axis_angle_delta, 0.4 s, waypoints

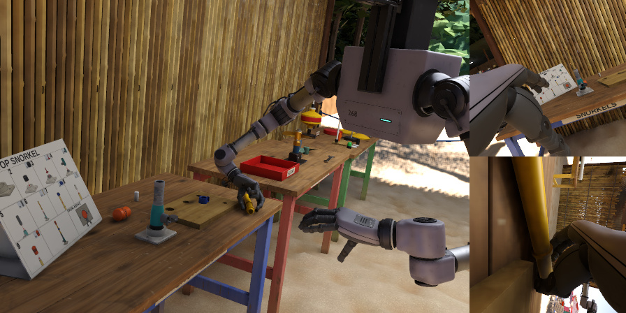R 123 -464 19, 36 69 -62, -89 46 0, 40, tips 15 19 125, 23 74 125, 5 74 125, -11 40 66, -27 37 60. L 390 182 202, 17 -64 -75, -52 59 -62, 96, tips 15 12 123, 26 -105 124, 5 -106 125, -16 -106 122, -40 -102 103. Base. Camera 1113 832 587, -55 -80 -22, -83 54 11

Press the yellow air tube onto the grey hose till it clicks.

right position: 0.1 0.0 0.0; gripper: 2.8; thumb: 0.0 0.6 0.0; index: 0.0 -0.6 0.0; middle: 0.0 -0.6 0.0; ring: 0.0 0.0 0.0; little: 0.0 0.0 0.0
left position: 0.0 0.0 0.0
base: 0.0 0.0 0.0
